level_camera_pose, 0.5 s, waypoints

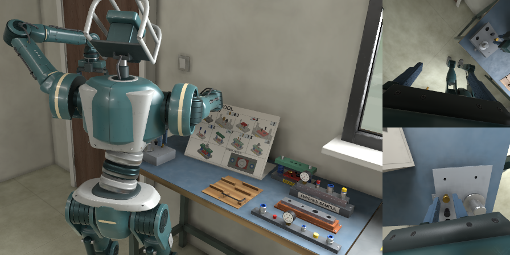R -111 725 1684, 0 100 -1, -51 -1 -86, 31. L -421 437 1607, 0 100 0, 98 0 -18, 110. Base. Camera 1597, 2 36 93, 100 -5 0
R472681671500600499449499414031 L395609652500600500598500482110 B500500500

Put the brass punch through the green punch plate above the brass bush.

R472682671500600499449499414000
